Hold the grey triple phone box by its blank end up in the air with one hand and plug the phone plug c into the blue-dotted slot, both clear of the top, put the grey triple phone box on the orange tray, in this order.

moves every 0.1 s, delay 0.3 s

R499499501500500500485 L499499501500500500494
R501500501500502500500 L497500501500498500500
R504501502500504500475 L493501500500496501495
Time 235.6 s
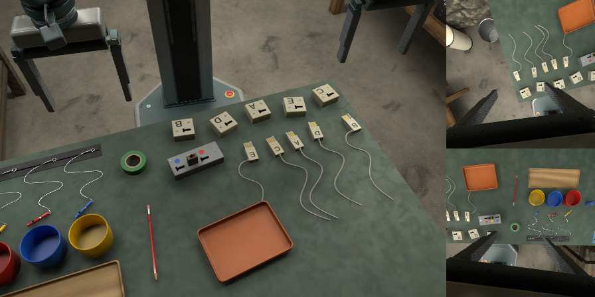C554 R438629368500600500402500481128e372575421 L579635407500600500402500481128e611580486

R511504503500510500500 L484505498501491503500
R518507505500516500485 L474509495502485505495
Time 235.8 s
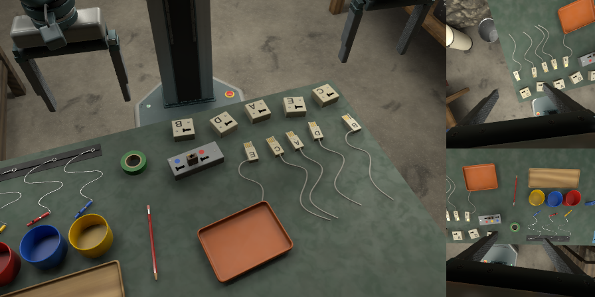C554 R438629368500600500402500481113e372575421 L579635407500600500402500480122e611580486

R524510505500521500500 L466513493503480506500
R526512506500523500484 L463515492504477507494
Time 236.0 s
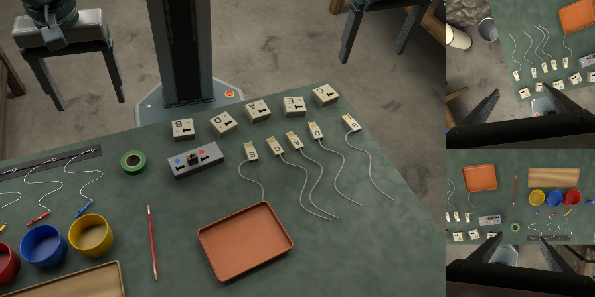C554 R439630368500600500401500485098e373575421 L577635407499600500403499477117e610580485

R527512506500524500500 L461515492504476507500
R527512507500524500485 L461515493504476507494e489505483
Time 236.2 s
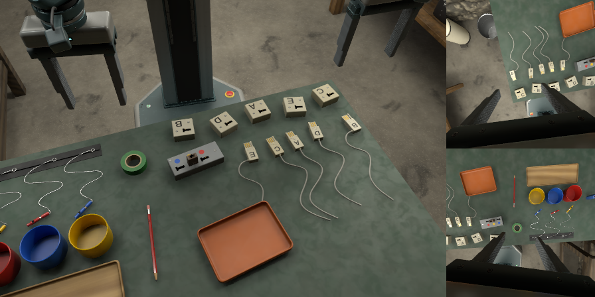C554 R443631369500600500400500496083e376575420 L572637406496600502406496467112e609581483

R527512506499525499500 L461515493503476507500e490505484
R527512507499525500485 L461515492503476508495e490506484
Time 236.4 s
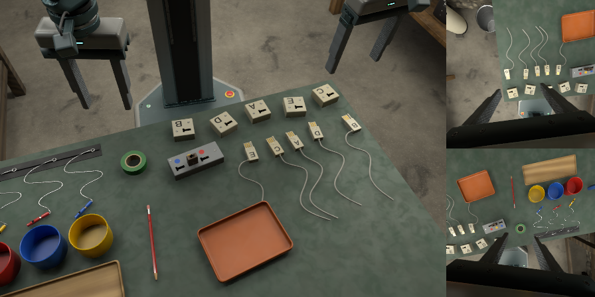C554 R447633369500600500400499509067e379576419 L566640404492600503411494455106e607582480

R527512506500525499500 L461514492503476508500
R528511506500524500500 L461515491503476508494
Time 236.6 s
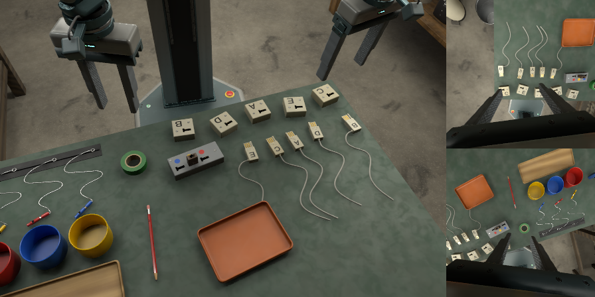C554 R452635370499600500403499523052e382576418 L560643403487599504418492443100e606582477

R528511506500524499500 L461515491503477508500
R528511506500524500500 L461515491503477507495
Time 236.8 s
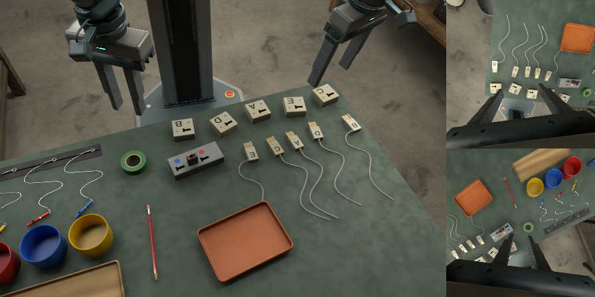C554 R456638371500600500407500536037e385576417 L554645401483598504427490432095e604583475

R527512506500525500500e525501497 L461514491503477507500
R527512506500525500500 L460514492504476508494e490507486
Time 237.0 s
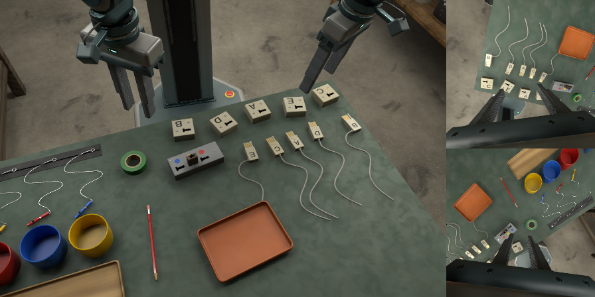C554 R461639372500600500413500549037e389576417 L548648400478598503438488423089e603585473

R527512506499525500500 L461514491503476508500
R528511506499524500500 L461515491503476508500
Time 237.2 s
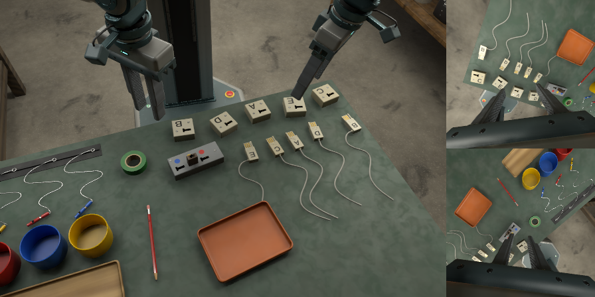C554 R466641373499600501420499560037e392576416 L542650398474597502448488415084e602586471

R524510506499521499500 L461515491503476507500
R518507504500516499500 L461515490503476508500
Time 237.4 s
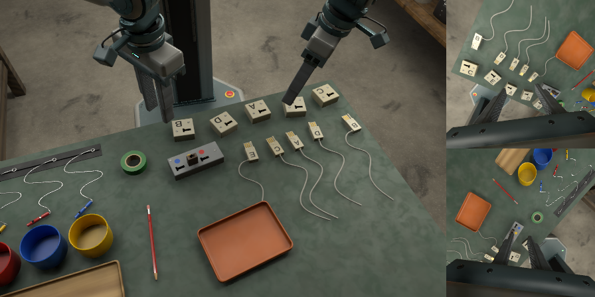C554 R470644373499600501430499571037e396576416 L536653397470595500461488409078e600587470

R510505503500510499500 L461515490503476508500
R505502502 L461516490503476508500
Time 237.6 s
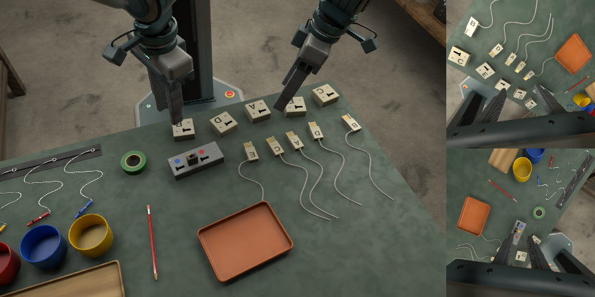C554 R475645374499600500439499579037e400576415 L529656395466594498474488404078e599588468

L461517490503476507500e487506486
L462518490504476507500e486504486
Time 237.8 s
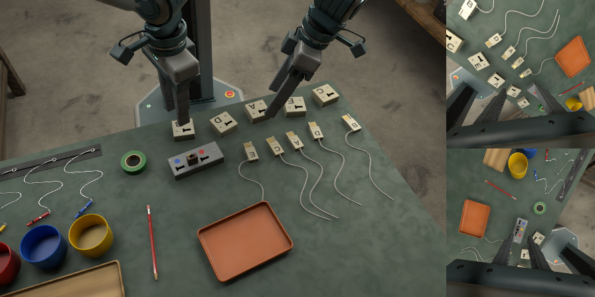C554 R477647375500600500445500584037e402576415 L523658393463593494488489401078e598589466

R499499501 L462521490503476507500
L462523490503477508500
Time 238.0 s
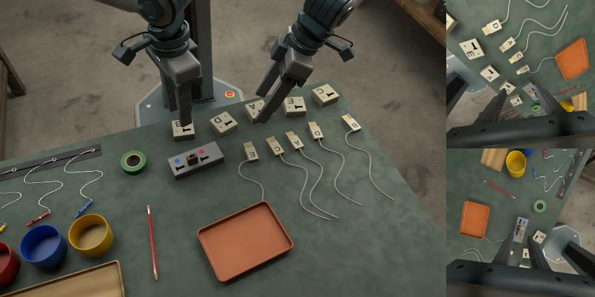C554 R478647375500600500447500585037e402576415 L517661391460591491502491400078e596590464

L464530490503477508500
L466537491503478507500
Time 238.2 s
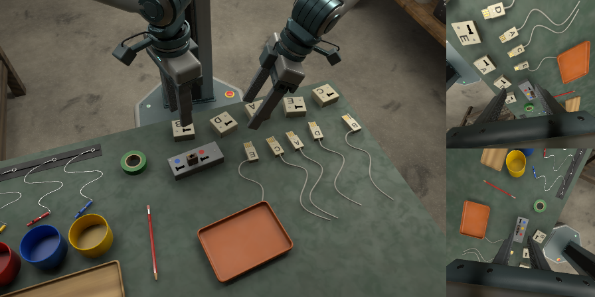C554 R478647375500600500447500585037e402577415 L511664390458590488515494401078e594590462

L474538493502483505500
L483532496501489503500
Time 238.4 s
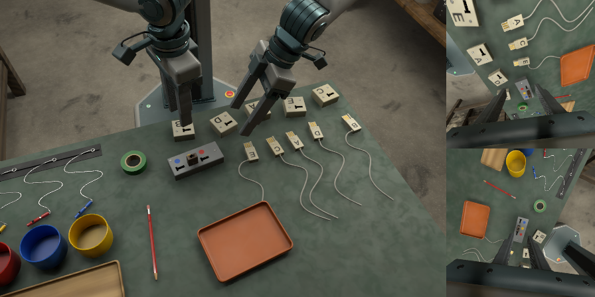C554 R478647375500600500446500584037e402577415 L505669388456588484528496404078e592592460

L492520499500495502500
hold
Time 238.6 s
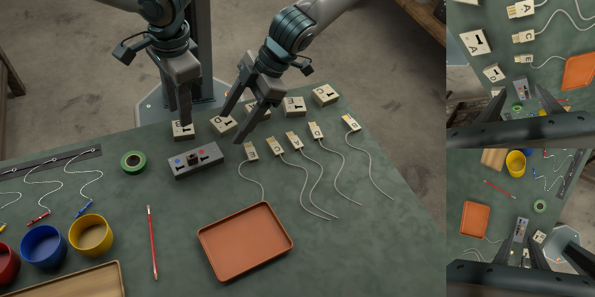C554 R478647375500600500446500584037e402577415 L500676386456587481539499408078e589594457

L499503501
hold
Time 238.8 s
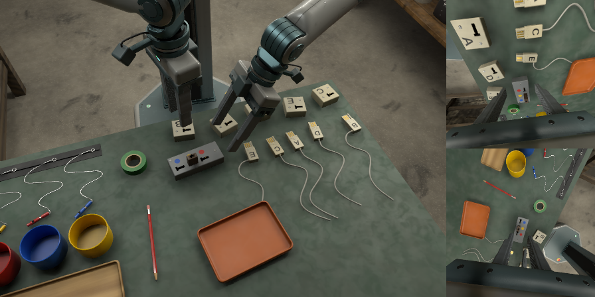C554 R477647375500600500446500584037e402577415 L498680386455587479543500410078e588596456

hold
hold
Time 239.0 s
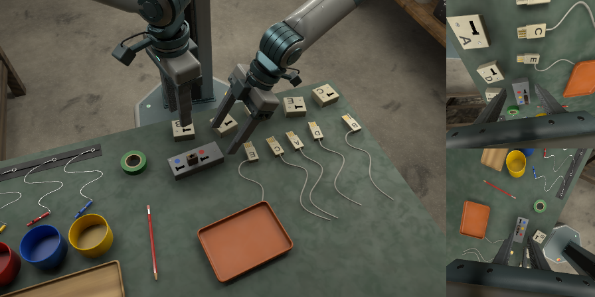C554 R478647375500600500446500584037e402577415 L498681386455587479543500410078e588597456

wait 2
R499498502 L499499502
L499498502
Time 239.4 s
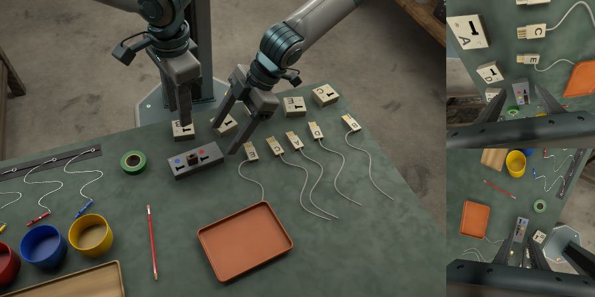C554 R477647375500600500446500584037e402577415 L498681386455587479543500410078e588597456

hold
R499499502
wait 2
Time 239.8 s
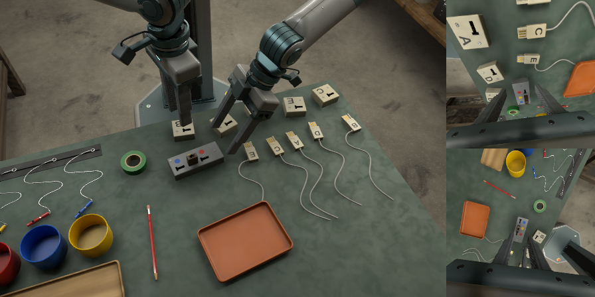C554 R477647375500600500446500584037e402576415 L498681386455587479543500410078e588597456

L499500501
L496505500
L493511498
L489519496e486510488
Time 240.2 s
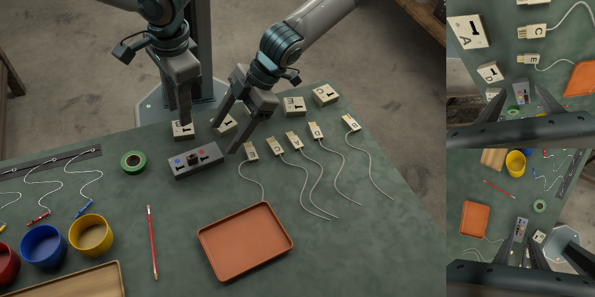C554 R477647375500600500446500584037e402576415 L498681386455587479543500410078e588597456

L487524494
L486525494
